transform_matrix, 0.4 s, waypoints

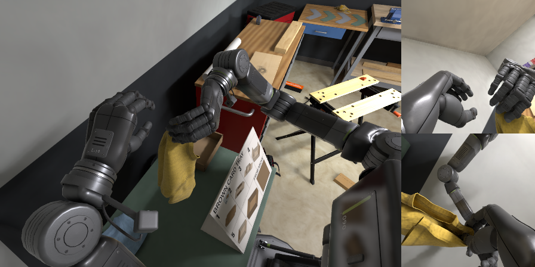R 489 14 1371, 64 72 -26, -75 66 0, 0, tips 17 45 122, 22 59 125, 4 54 123, -13 53 122, -27 55 110. L 534 36 1421, 20 -84 -50, -13 49 -86, 23, tips 15 -28 124, 21 -66 125, 4 -66 125, -12 -67 122, -27 -69 109. Base. Camera 308 229 1689, 31 -57 -76, -89 -46 -2
right matrix: -0.175 -0.748 0.641 0.489 -0.190 0.664 0.723 0.014 -0.966 0.004 -0.258 1.371; gripper: 0.000; thumb: 0.017 0.045 0.122; index: 0.022 0.059 0.125; middle: 0.004 0.054 0.123; ring: -0.013 0.053 0.122; little: -0.027 0.055 0.110
left matrix: -0.972 -0.127 0.198 0.534 -0.235 0.487 -0.841 0.036 0.010 -0.864 -0.503 1.421; gripper: 0.023; thumb: 0.015 -0.028 0.124; index: 0.021 -0.066 0.125; middle: 0.004 -0.066 0.125; ring: -0.012 -0.067 0.122; little: -0.027 -0.069 0.109
base: 0.000 0.000 0.000

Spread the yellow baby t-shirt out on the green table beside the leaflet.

right thumb: 0.019 0.065 0.113; index: 0.020 0.043 0.119; middle: 0.004 0.051 0.122; little: -0.027 0.055 0.109
left matrix: -0.972 -0.127 0.198 0.534 -0.235 0.488 -0.841 0.036 0.010 -0.864 -0.504 1.421; gripper: 0.030; thumb: 0.015 -0.023 0.124; index: 0.021 -0.070 0.125; middle: 0.004 -0.070 0.125; ring: -0.012 -0.071 0.122; little: -0.028 -0.073 0.109
